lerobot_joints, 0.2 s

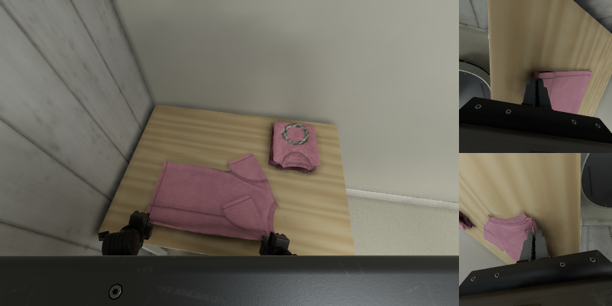R joints -9 27 -72 108 47 -49 132, 261 -124 27, 53 16 -83, -83 26 -48, 4. L joints -28 -5 10 110 -3 -50 70, 325 302 28, 52 7 -85, 84 -22 50, 3. Torso joints 945. Base. Head 0 58. Camera 119 0 826, 53 0 -85, 0 -100 0
{"right_j1.pos": -9.2, "right_j2.pos": 27.2, "right_j3.pos": -72.4, "right_j4.pos": 108.2, "right_j5.pos": 47.5, "right_j6.pos": -49.0, "right_j7.pos": 132.4, "right_grip.pos": 3, "left_j1.pos": -27.8, "left_j2.pos": -5.2, "left_j3.pos": 10.2, "left_j4.pos": 109.6, "left_j5.pos": -3.4, "left_j6.pos": -49.6, "left_j7.pos": 70.5, "left_grip.pos": 3, "t1.pos": 944.9, "forward.pos": 0.0, "left.pos": 0.0, "turn_left.pos": 0.0, "pan.pos": 0.0, "tilt.pos": 58.0}

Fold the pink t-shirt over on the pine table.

{"right_j1.pos": -7.4, "right_j2.pos": 27.8, "right_j3.pos": -75.6, "right_j4.pos": 108.4, "right_j5.pos": 49.7, "right_j6.pos": -49.7, "right_j7.pos": 133.2, "right_grip.pos": 27, "left_j1.pos": -27.9, "left_j2.pos": -5.2, "left_j3.pos": 10.3, "left_j4.pos": 110.0, "left_j5.pos": -3.5, "left_j6.pos": -49.8, "left_j7.pos": 70.6, "left_grip.pos": 28, "t1.pos": 944.7, "forward.pos": 0.2, "left.pos": 0.0, "turn_left.pos": 0.0, "pan.pos": 0.0, "tilt.pos": 58.0}
